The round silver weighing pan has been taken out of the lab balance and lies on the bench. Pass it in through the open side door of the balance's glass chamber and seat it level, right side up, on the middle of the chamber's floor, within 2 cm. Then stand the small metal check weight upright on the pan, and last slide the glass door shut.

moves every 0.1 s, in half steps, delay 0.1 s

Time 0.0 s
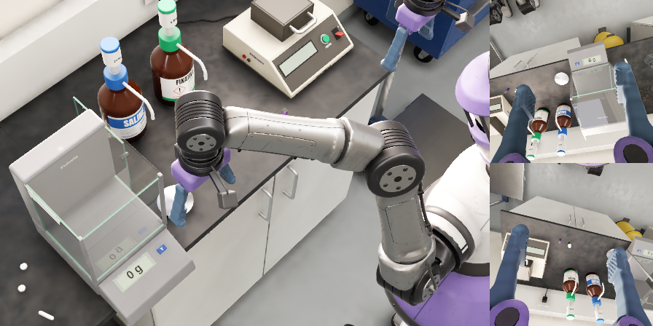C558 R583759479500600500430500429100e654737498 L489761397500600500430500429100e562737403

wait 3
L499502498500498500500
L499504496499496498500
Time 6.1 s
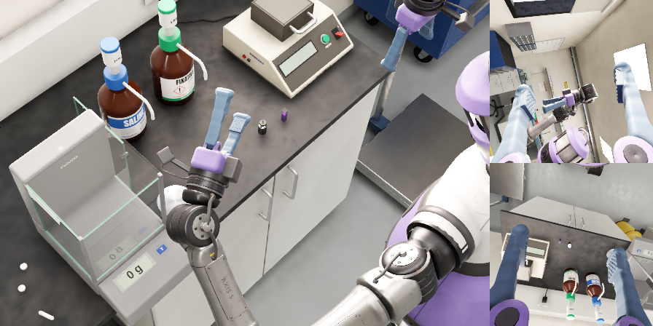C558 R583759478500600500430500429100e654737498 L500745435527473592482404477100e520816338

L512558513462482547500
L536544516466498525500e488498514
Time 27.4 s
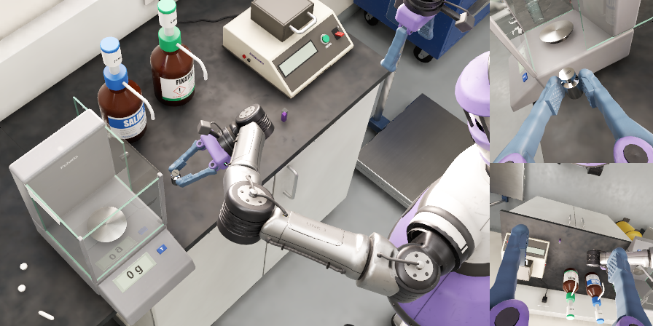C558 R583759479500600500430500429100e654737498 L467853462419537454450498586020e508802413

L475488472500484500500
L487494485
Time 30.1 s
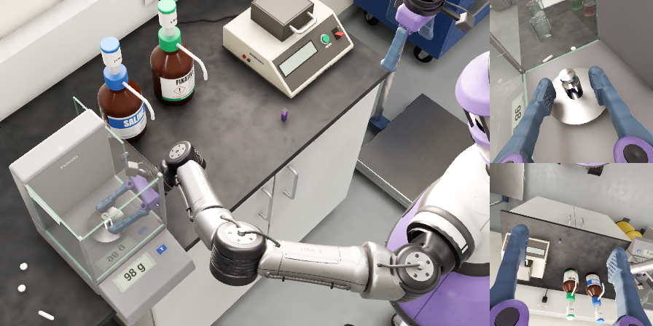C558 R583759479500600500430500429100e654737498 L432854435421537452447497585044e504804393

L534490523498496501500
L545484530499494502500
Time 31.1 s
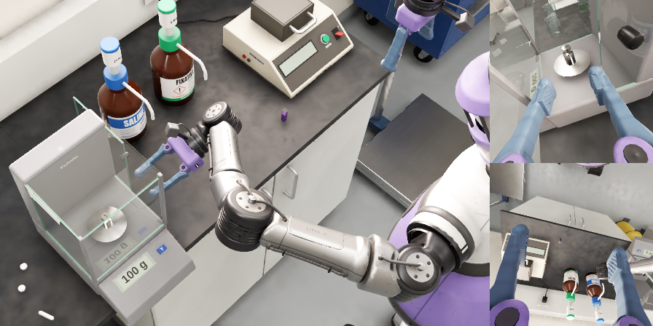C558 R583759478500600500430500429100e654737498 L454842456425534444440498580044e508799414

L478472551501498498500
L472476538503498497500
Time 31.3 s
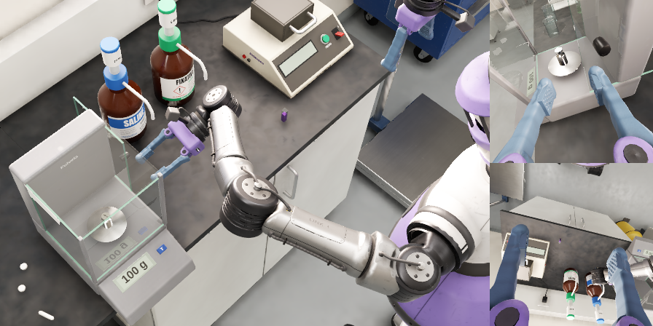C558 R583759479500600500430500429100e654737498 L453840461426535443438497579044e510799417

L472482525
L472488511502498499500
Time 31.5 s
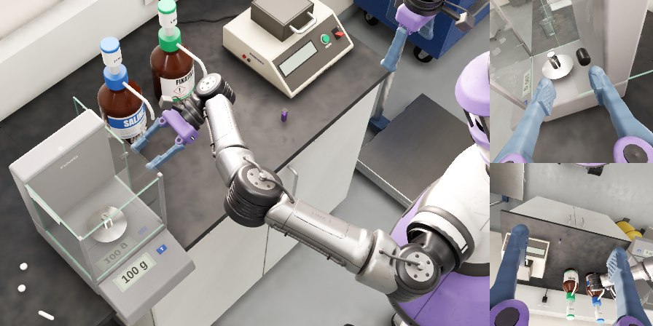C558 R583759479500600500430500429100e654737498 L450837466427537443438497578044e512799422

L470494499502496499500
L474498491500494500500
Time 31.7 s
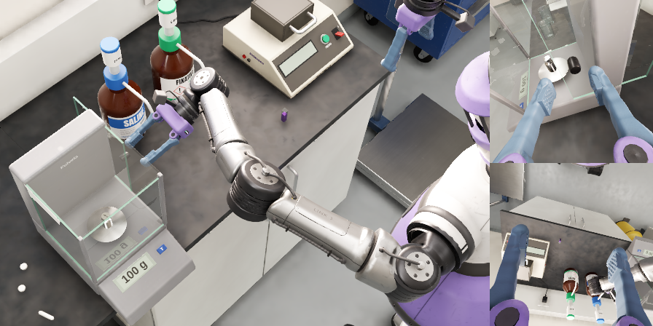C558 R583759479500600500430500429100e654737498 L447836467428537442437497577044e513800425

L480500489500494500500
L489498493
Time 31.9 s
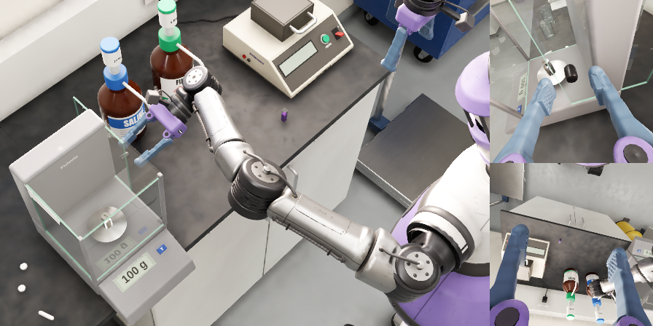C558 R583759479500600500430500429100e654737498 L444835466429538440435497576044e513801426

L497500497
hold
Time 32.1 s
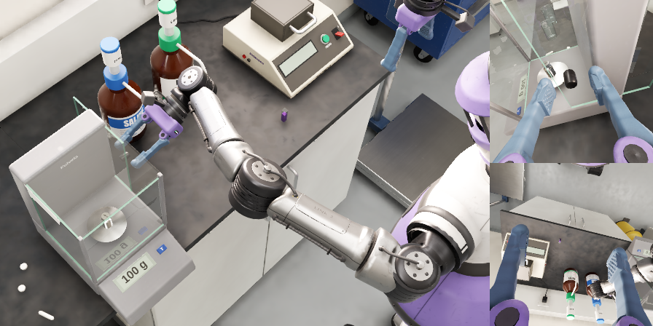C558 R583759479500600500430500429100e654737498 L442835465430538439434497575044e513801427

L500500500500500500468
hold
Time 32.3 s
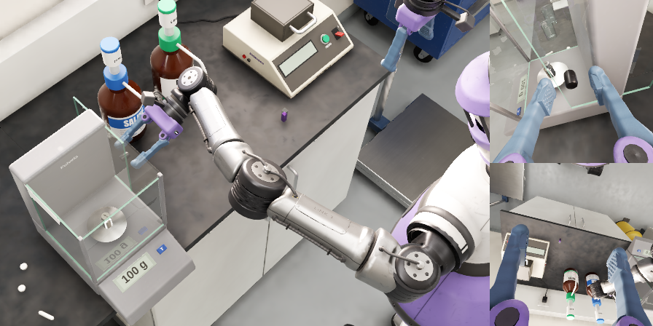C558 R583759479500600500430500429100e654737498 L442835465430538439434497575044e513801426

L498500501
hold
hold
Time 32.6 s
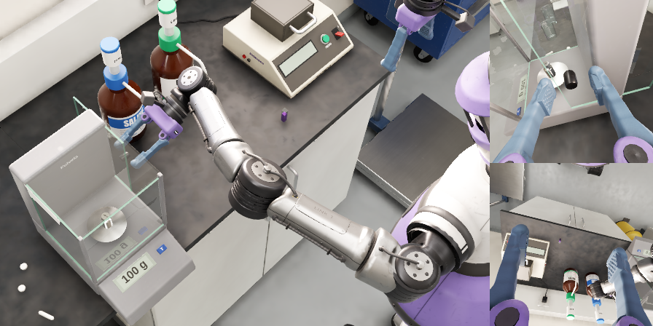C558 R583759479500600500430500429100e654737498 L442835465430538439434497575044e513801427

hold
hold
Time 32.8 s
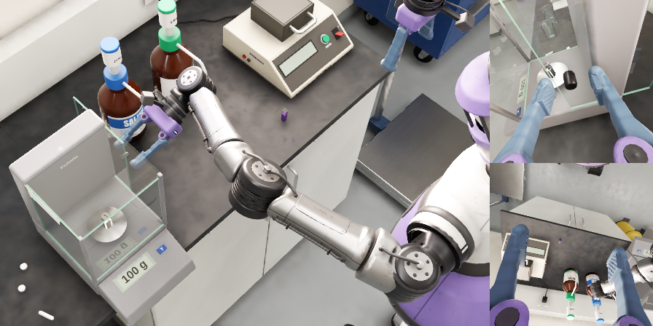C558 R583759479500600500430500429100e654737498 L442835465430538439434497575044e513802427

hold
L500500500
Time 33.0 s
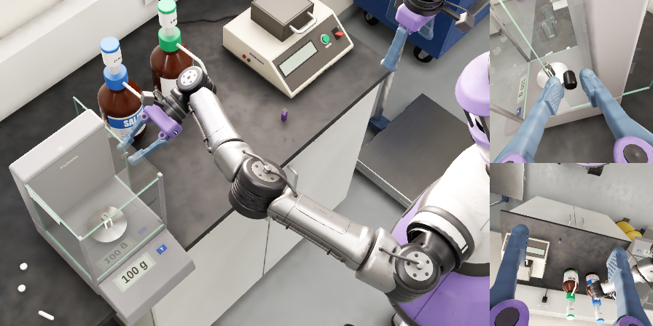C558 R583759479500600500430500429100e654737498 L442835465430538439434497575015e513802427

hold
hold
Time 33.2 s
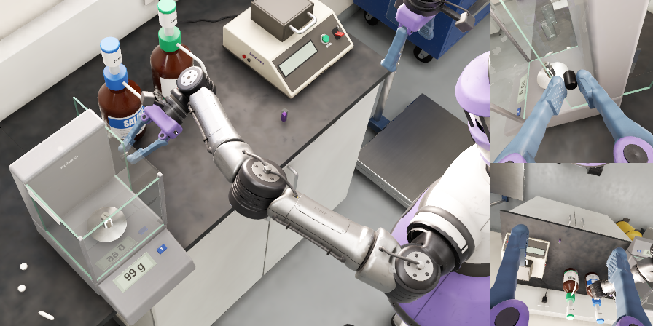C558 R583759479500600500430500429100e654737498 L442835465430538439434497575015e513802427

hold
L508500491
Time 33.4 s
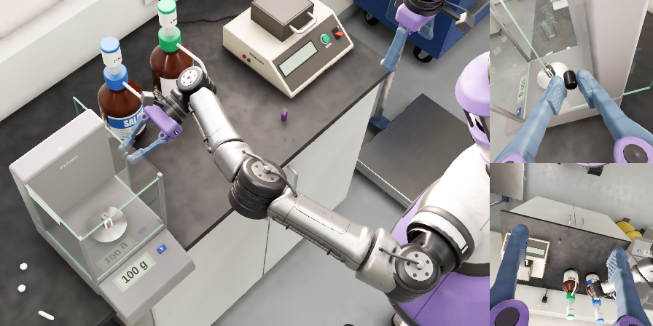C558 R583759479500600500430500429100e654737498 L442835465430538439434497575015e513802427

L518500482
L529500470
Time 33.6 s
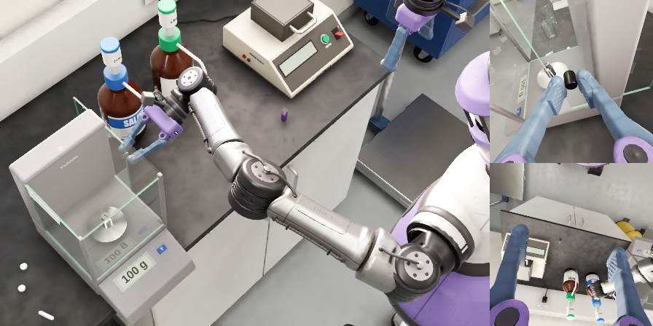C558 R583759479500600500430500429100e654737498 L443835465430538439434497575015e513801425

L538502461
L547502454e483478445
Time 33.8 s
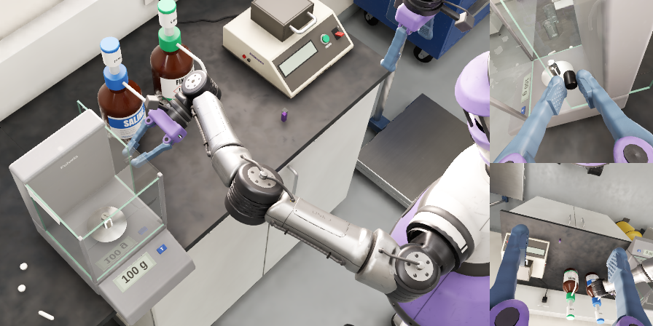C558 R583759479500600500430500429100e654737498 L446836462430538440434497575015e511799421

L548502452e485480446
L545500455e489484451
